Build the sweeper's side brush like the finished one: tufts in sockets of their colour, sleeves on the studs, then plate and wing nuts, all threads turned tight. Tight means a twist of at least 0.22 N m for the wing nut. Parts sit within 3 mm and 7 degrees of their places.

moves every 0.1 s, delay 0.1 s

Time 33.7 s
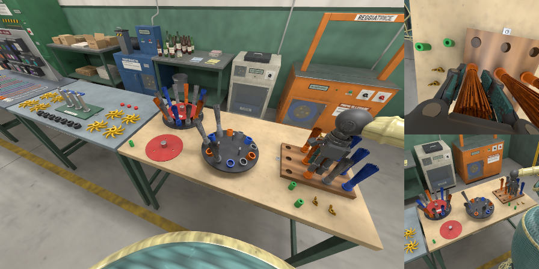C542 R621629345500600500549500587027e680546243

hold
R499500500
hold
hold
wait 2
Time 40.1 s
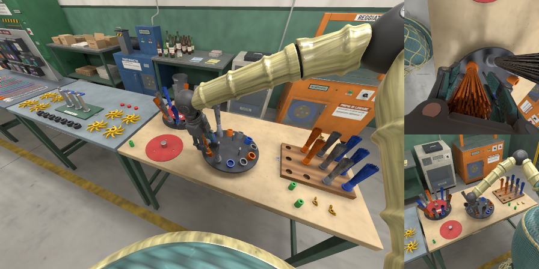C542 R503619368528595512546476586058e589511325

R500498500
R497491499
R493482497
R489471495
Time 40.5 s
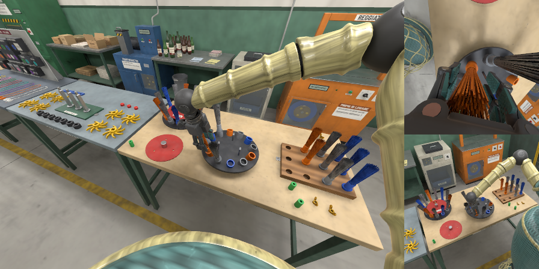C542 R503617368528595512546476586058e589510324

R487462493
R487455493500500501500
R490454492499500502500
R500459492
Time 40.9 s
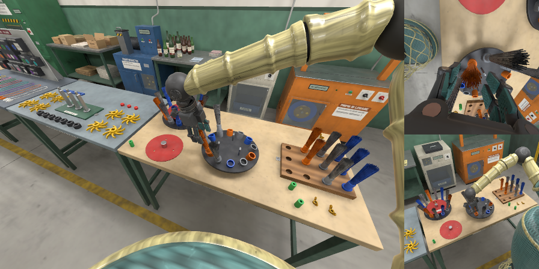C542 R498601366527595512546476586058e588503320

R512468492499500501500
R526481492499500502500
R537493494499500503500
R546505495498501503500
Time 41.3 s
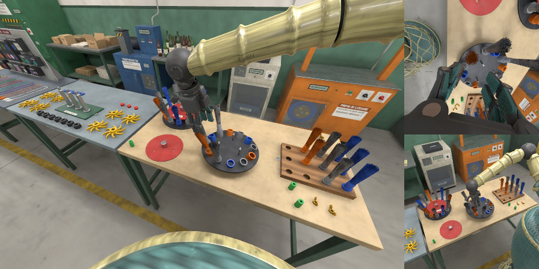C542 R502587362525596511546478586058e596497313

R549513496498501502500
R549518498498500502500e548518485
R549519498499500503500e548521484
R550519499499500503500
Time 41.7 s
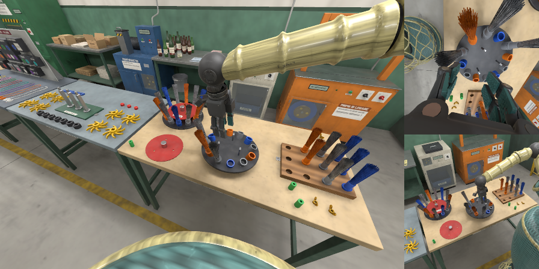C542 R523591361521597509547482586058e616502306

R550517500498500503500
R550516501498500503500
R550515503498500503500
R550513503499500503500
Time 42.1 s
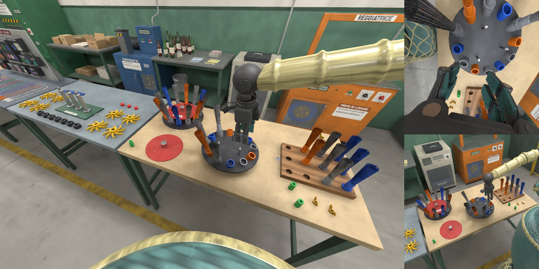C542 R545599361515599507548486587058e636511297

R551512504499500503500
R551511506498500503500e535524474
R552510507498500503500
R551508508499500503500
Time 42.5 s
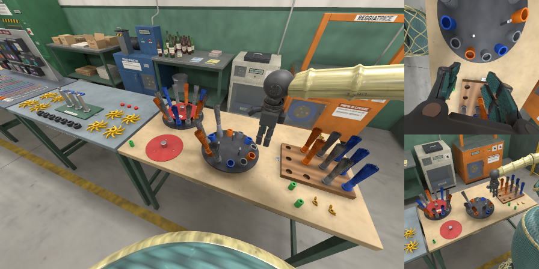C542 R568605364510599504549491587058e653521285

R551506508499500503500
R551507508499500502500
R551509508499500502500
R551510507499500502500
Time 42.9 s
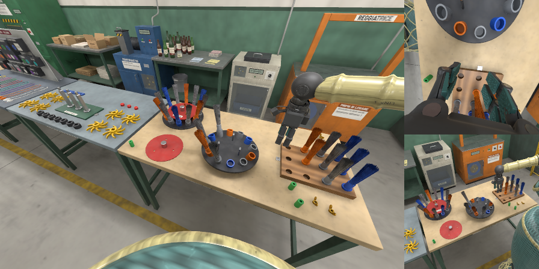C542 R591608368505600502549495587058e664529274

R551512505499500502500e516520481
R549517502499500502500
R545522498499501502500
R538526493
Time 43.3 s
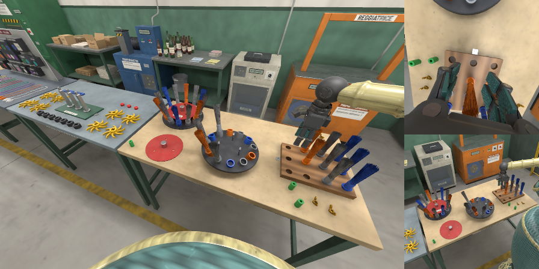C542 R613614370501600500549499587058e671538265

R529529489500500500500
R521526489
R514519491500500499460
R506510495500500500460
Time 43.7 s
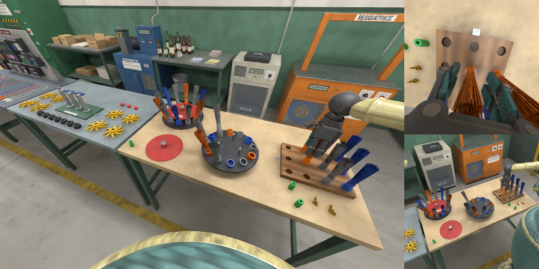C542 R628626366499600500549500587058e676545258

R501504498500500500460
R499500500500500499460
R499500500500500499473
hold
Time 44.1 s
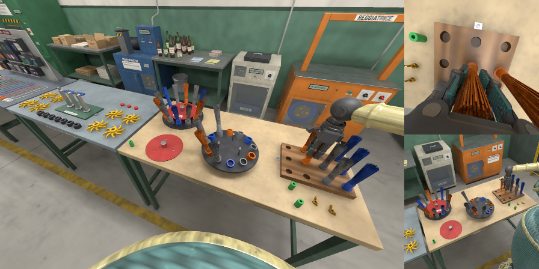C542 R629629365500600500549500587026e677546257

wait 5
R499499500
hold
hold
R499490500
R498480500
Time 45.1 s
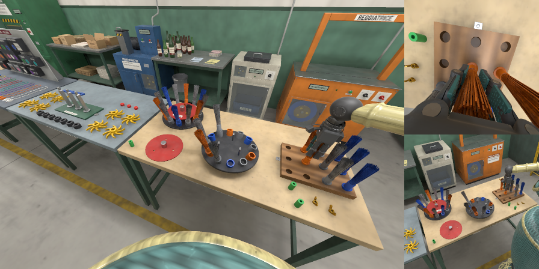C542 R629629365500600500549500587026e677546257

R497473501
R493471504499500500500
R482474511498500501500
R470479519497500500500e487488528
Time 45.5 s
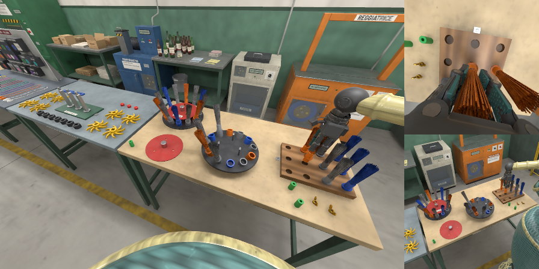C542 R628618366500600500549500587026e676542257

R460485524497500500500
R455490527496500500500
R454492528496500501500
R453494528496500501500
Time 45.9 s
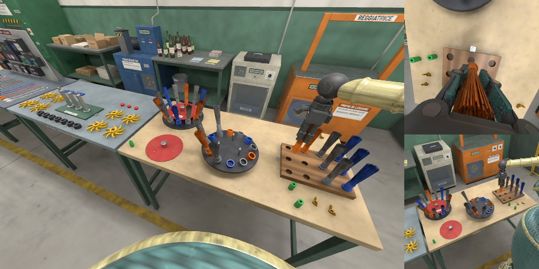C542 R612612375499600494549505587026e667536272

R453495528496500501500
R454495529495500501500
R454496529495500501500
R455496530495500501500
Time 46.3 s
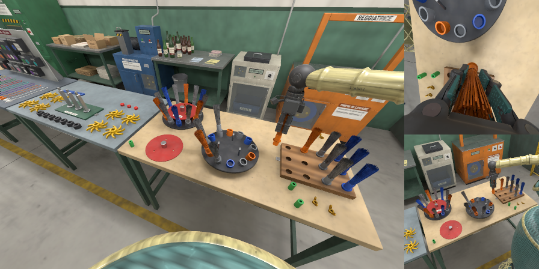C542 R592610387498599487549512586026e653532292

R455495531496500500500
R456495531496500500500
R456495531496500501500
R456496531495500501500
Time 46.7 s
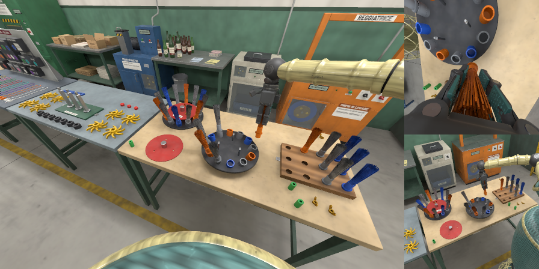C542 R572608401498598479549519585026e635532311

R456497531496500500500
R456498531497500500500
R459500528497500501500
R465503524498500500500
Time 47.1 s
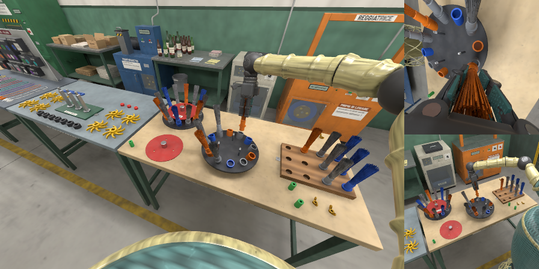C542 R552606414496596472549526583026e614535326

R475507516499500500500
R485509507
R494506501
hold
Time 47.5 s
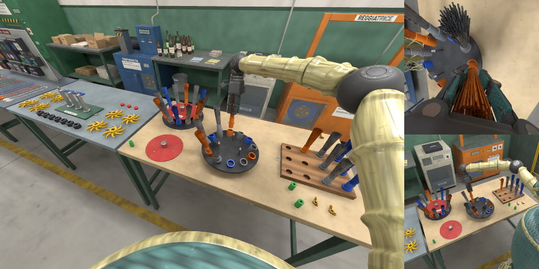C542 R541609421496595469549528583026e601540334

hold
R500499500
R500500500
R500503498
R501506497
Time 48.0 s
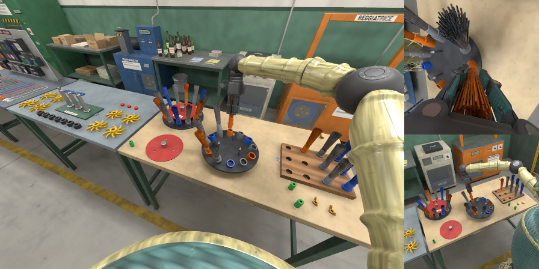C542 R540610421496595470549528583026e601540334

R500510496
R499514495
R499516495
R500514495
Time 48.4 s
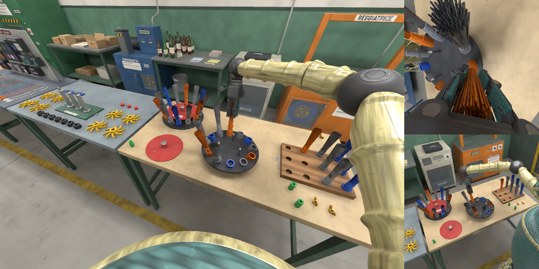C542 R540614420496595470549528583026e603542334

R500508497
R500503499
hold
hold
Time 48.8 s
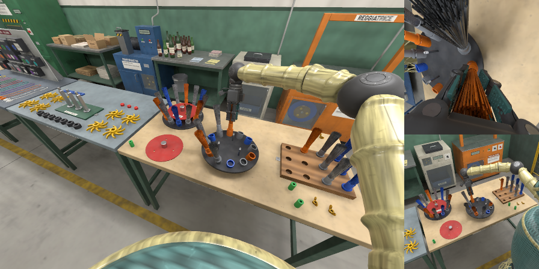C542 R540618418496595470549528583026e604543334

R500501500499500500531
hold
R500501499500500500500
hold
hold
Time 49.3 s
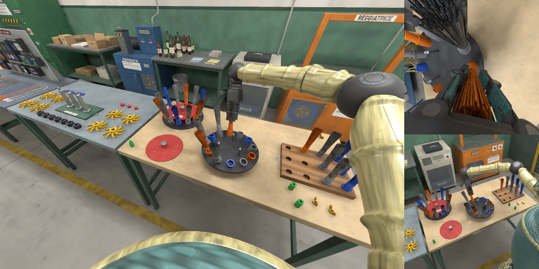C542 R540618418496595469549529582027e604543334

hold
hold
R499499500
R503495500
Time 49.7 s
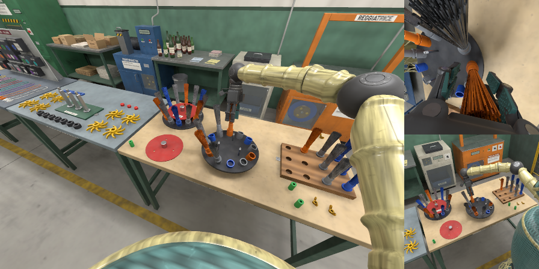C542 R540618418496595469549529583058e604543334

R509489499
R517480498
R526472497501500500500
R534470494502500500500
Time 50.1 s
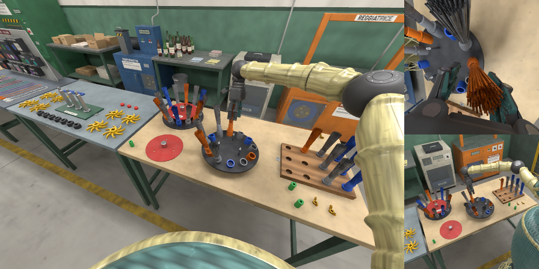C542 R544614418496595469549529583058e606541332

R542476490503500500500
R548485487504500499500
R551496484505500499500
R550503482505500499500
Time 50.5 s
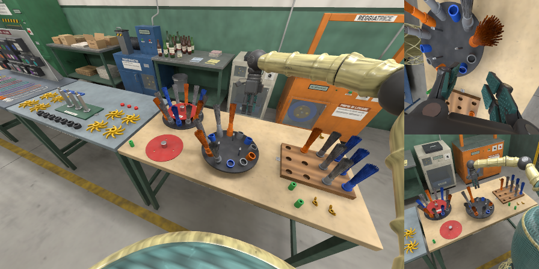C542 R562604414497597474549524584058e620535323

R550508481505500499500
R549510480506500499497
R549510480506500499497
R550510480506500499500
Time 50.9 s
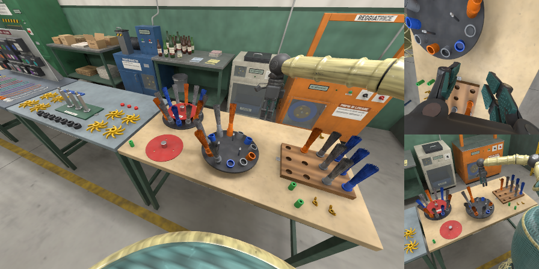C542 R584607407498599483549516586057e638534309

R549511481506500500500
R549511481505500500500
R549511481505500499500
R547513480505500499500
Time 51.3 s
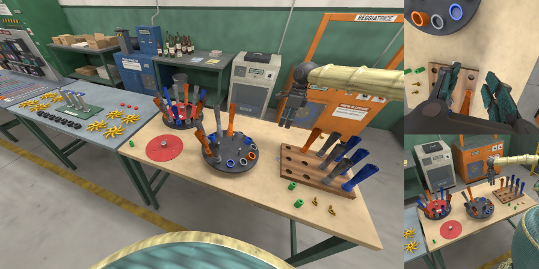C542 R607611398498600492549508587055e654536293

R546516480505500499500
R543521481504500499500
R536527482502500499500
R527527485e515517480
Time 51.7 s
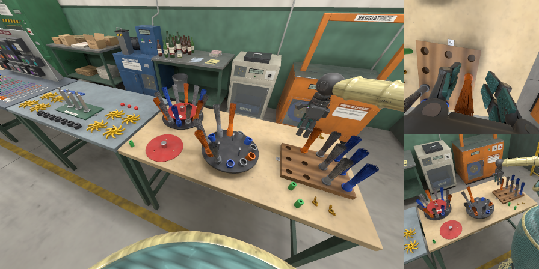C542 R627619390499600500549501587055e666540278

R519522489
R511514493500500500460
R504506497500500500460
R500501499500500499460
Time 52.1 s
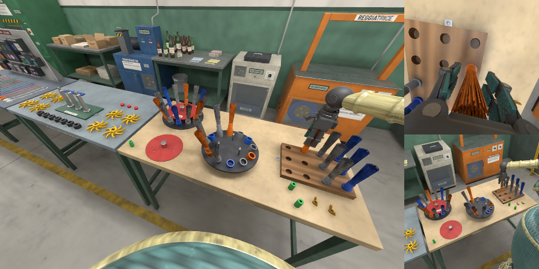C542 R637628385499600500549500587055e671546271

R499500500500500499460
R499500500500500500490
R499499500500500500490
R499499500500500500490
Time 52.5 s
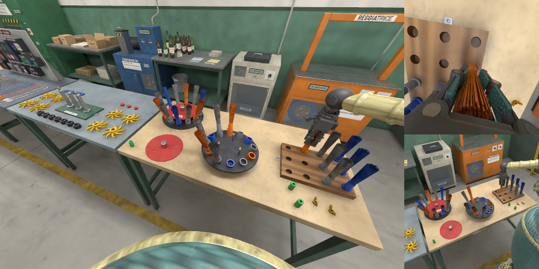C542 R637629385500600500549500587026e671546271

hold
hold
R500489500
R499479500
R496472499
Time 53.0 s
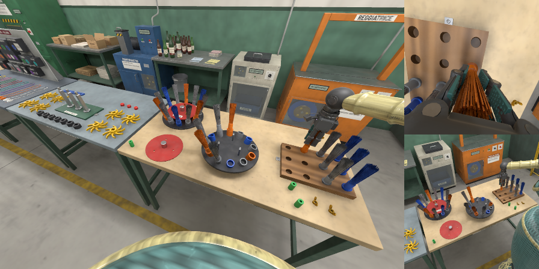C542 R637628385500600500549500587026e671546271

R491471497501500501500
R479475493502500502500
R465482488502500503500
R454487484503500505500
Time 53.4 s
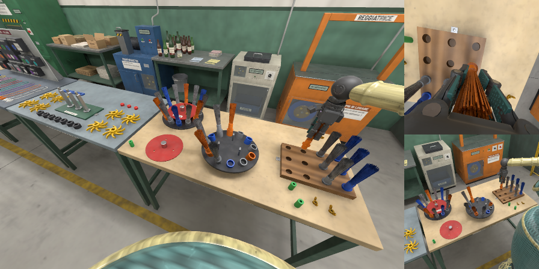C542 R633616383498600502549499587026e671541268

R448491482503500506500
R447493481504500506500
R446494481505500507500
R446495481505500507500e503502494
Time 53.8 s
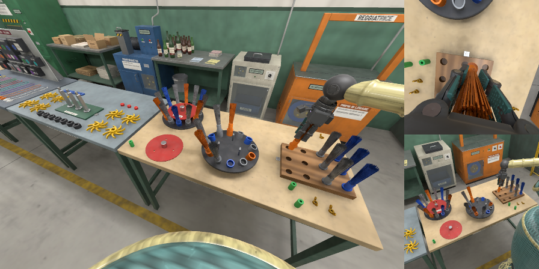C542 R612612376491599507549498587026e672539265

R446495481504500507500e501502499
R446495482504500507500
R446495482504500507500
R450497483503500506500
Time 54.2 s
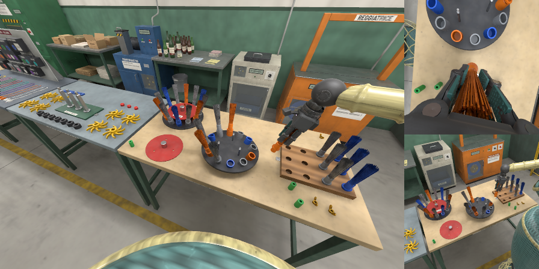C542 R588609367482597514550497587026e672538264

R455498486503500504500
R466501490502499503500
R479503494
R490502498500500502500
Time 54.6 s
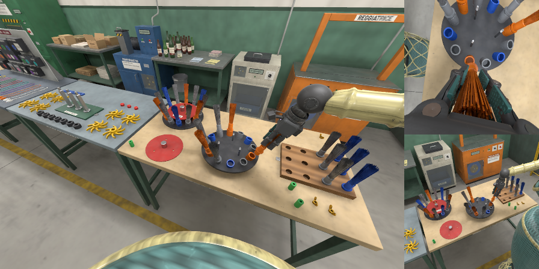C542 R570609360476595518550496587026e670536267

R497501499
hold
R499500500
hold
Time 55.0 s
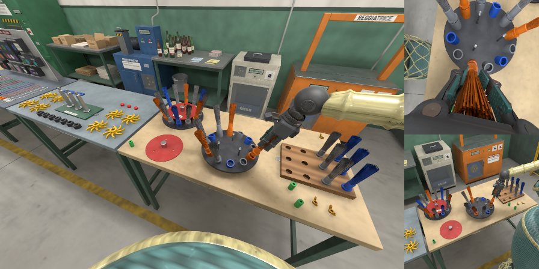C542 R567610360475595518550497587026e669536268

R499503501
R498507502
R497512503
R496515503
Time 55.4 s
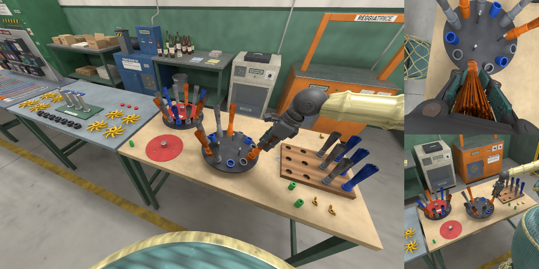C542 R567611360475595518550497587026e669536269

R496515503
R496514503
R497508502
hold
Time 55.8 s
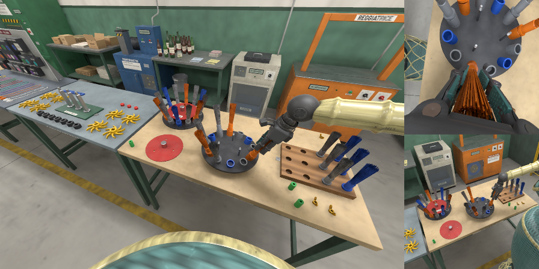C542 R565618362475595518550497587026e668538272

hold
R499502500500500500531
hold
hold
hold
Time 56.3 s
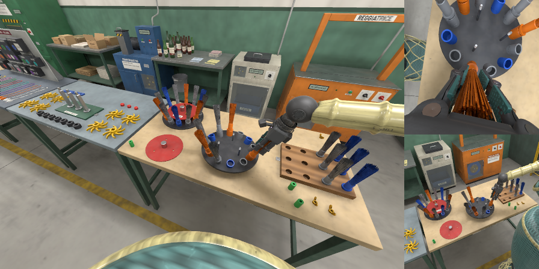C542 R565618362475595519550496587026e668538273

hold
R500499500
hold
hold
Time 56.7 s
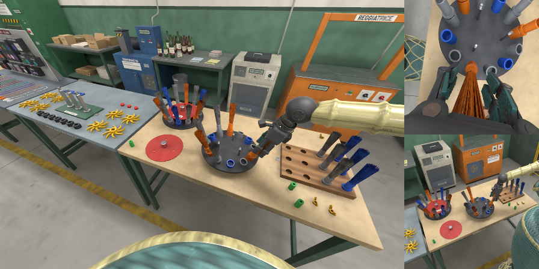C542 R565618362475595518550497587058e668538273

R503498498
R509494494
R517490488e511505478
R526485483500500499500e515507469
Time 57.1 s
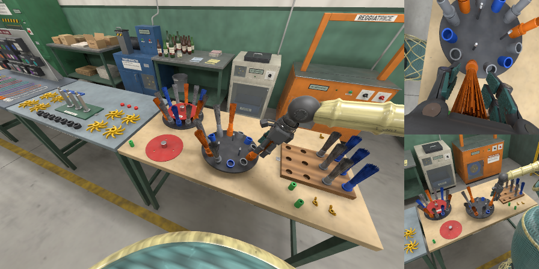C542 R567617361475595518550497587058e669538270

R535485482499500498500e515505464
R542488483497500496500e514504464
R546495485495500495500
R549501488495500494500
